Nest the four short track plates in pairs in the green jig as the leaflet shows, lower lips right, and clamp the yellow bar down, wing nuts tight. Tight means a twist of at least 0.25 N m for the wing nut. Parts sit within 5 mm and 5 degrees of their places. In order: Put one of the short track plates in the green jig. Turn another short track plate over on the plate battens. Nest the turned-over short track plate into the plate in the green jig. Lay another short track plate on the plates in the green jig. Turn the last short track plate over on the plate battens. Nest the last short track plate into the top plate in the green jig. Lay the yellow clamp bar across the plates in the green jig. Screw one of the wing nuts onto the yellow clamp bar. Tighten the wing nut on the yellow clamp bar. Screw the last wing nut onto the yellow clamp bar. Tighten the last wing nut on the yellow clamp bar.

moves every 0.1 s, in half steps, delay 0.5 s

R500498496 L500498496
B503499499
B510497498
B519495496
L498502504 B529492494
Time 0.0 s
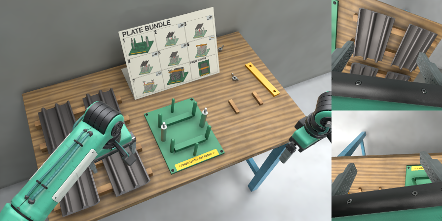C556 R604705357501600500415501448110e686648313 L468707346500600499414499448110e421664267

B538490493
B546487491
B550486490
B556484488
B559483488
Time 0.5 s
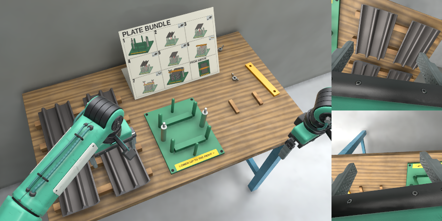C556 R604705360500600501414501449110e685648316 L468707350499600500414499449110e421664271

B559483488
B559484488
B557484488
B552485489
B546487491
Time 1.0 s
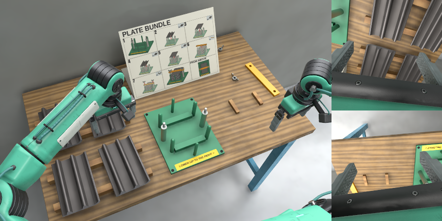C556 R602705386501600500412501452110e682648336 L466707382499600499412499452110e416664301

B540489492
B532491494
B522494495
B512497497
hold
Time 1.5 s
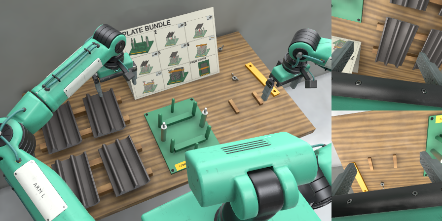C556 R601705414501600500410501456110e679648360 L465708415499600499410499456110e411664336

hold
hold
hold
hold
hold
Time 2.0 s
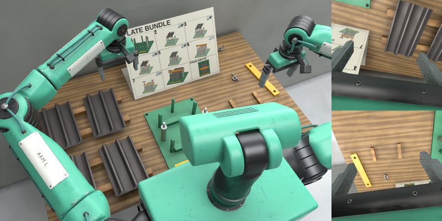C556 R601705425501600500410501457110e678648372 L465707429499600499409499458110e410664354

L498498498502500502500
L498500500506500504500
L496506508510500506500
L495512514512500507500
L495514518516500509500
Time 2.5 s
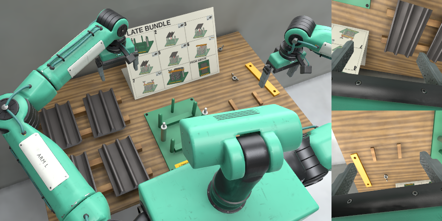C556 R601705425501600500410501457110e678648372 L465707429499600499409499458110e410664354

L495514522521502513500e500514502
L495514526525502515500e502518506
L499514532529504515500e500516502
L502510536533506515500e500512502
R500498496 L506506540537508516500e500516502
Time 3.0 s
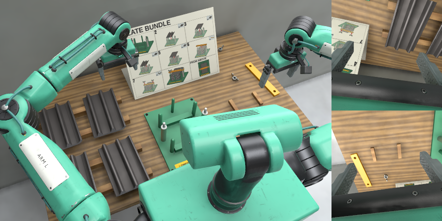C556 R601705425501600500410501457110e678648372 L464709431495600507410498457110e410664354

L510500542541512516500e500514502
L518496541543516516500e500516502
L526486543547520516500e498518500
L534476543549526514500e498520500
L542464542553536516500e494524496
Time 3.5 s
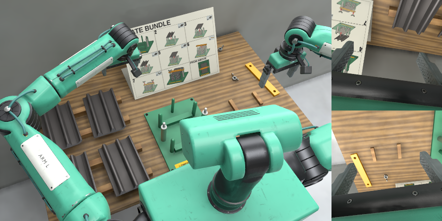C556 R601705425501600500410501457110e678648372 L464713440483593531408497460110e410667355

L548450540555544520500e488524491
L550438534555554528500e485524487
L549422528558564539500e475526477
L545414518560568551500e471524471
L538412504563568563500e466518465
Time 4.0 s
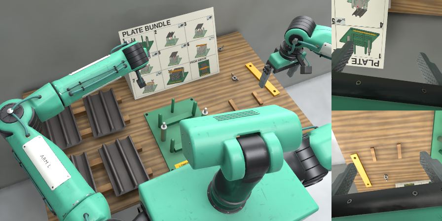C556 R601705425501600500410501457110e678648372 L470711451480573565404497474110e409671355

Re498506504 L529426487561564573500e466524461
Re498500504 L523434473564558579500e466522459
Re498498504 L520450459566554583500e466522457
L518470449566550587500e470522459
Re498498502 L513488439564548589500e470520457
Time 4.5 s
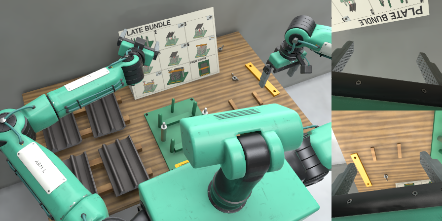C556 R601705425501600500410501457110e678647372 L484692460513525596409464521110e404676350

L507508434564546589500
L499524428564546587500
L491548426560544585500
L483560427558544583500
L473570429554542582500
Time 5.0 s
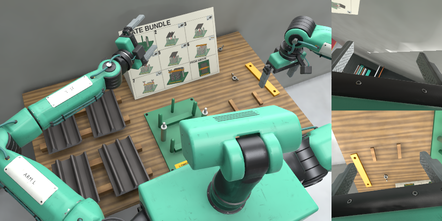C556 R601705425501600500410501457110e678648372 L491680451555497584474405514110e396680340

L461576432547542576500
L451582434543542572500e484516463
L443582439537542568500e486514467
L437580443531540565500e489508470
L436572449525538557500e491508474
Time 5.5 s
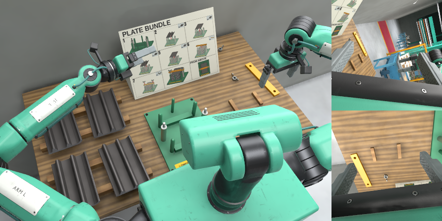C556 R601705425501600500410501457110e678648372 L490690433582513556542420457110e389684328

L436566453520536551500e491506474
L436558457516532545500e493506478
L440548461512528540500e495502484
L446540466508524534500e495498486
L455532470505520528500e498502490
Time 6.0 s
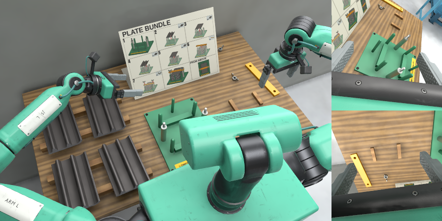C556 R601705425501600500410501457110e678648372 L476711417580548536552474419110e384686318

L463524476503516522500
L473516481503512516500
L483510489500508508500
hold
L500500498500500502500
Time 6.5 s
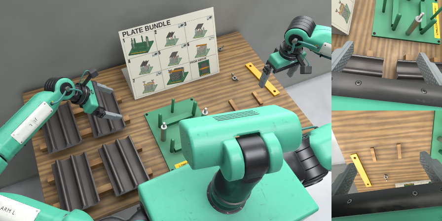C556 R601705425501600500410501457110e678648372 L462724408568570524534499406110e382687312

hold
L502498498500500500500
L500498498
Re505530512
Re511566522
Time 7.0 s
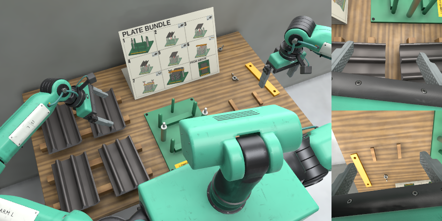C556 R601705425501600500410501457110e678648372 L456729405561577519525505403110e382687310

R502498498e509584528
Re505584528
Re499578528
Re497568524
Re497550518
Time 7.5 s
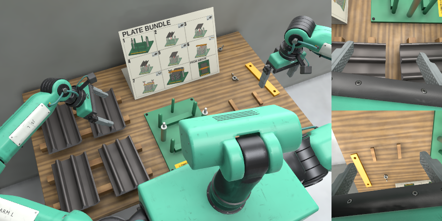C556 R601705425501600500410501457110e678650373 L456729405561577520525505403110e382687310

Re499536514
Re497526512
hold
Re496514508
Re496514508
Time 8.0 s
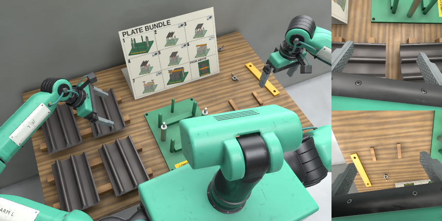C556 R601705425500600500410500457110e679669379 L456729405561577519525505403110e382687310

hold
Re498512508
hold
hold
Re498510508
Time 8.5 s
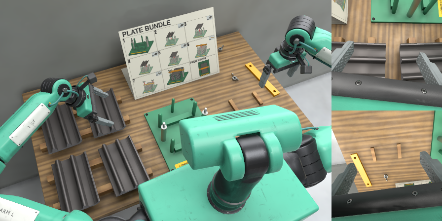C556 R601705425501600500410501457110e679673380 L456729405561577519525505403110e382687310

hold
hold
hold
R483504489500504500460e491524518 L495506480500498500460
R463512480498508500460 L488514458498496502460
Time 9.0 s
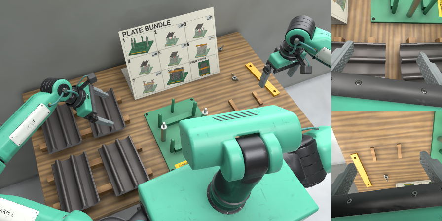C556 R601705425501600500410501457110e679674381 L456729405561577519525505403110e382687310

R437520469494516502460e457572568 L477526431496494504460
R414528460492526502467e451538572 L472538411496492506460
R392532449488536505500e445500577 L465544395494488508472
R373538440486544505500e432492587 L463546384492486510500
R363542434482554505500e420502594 L465552383490484510500
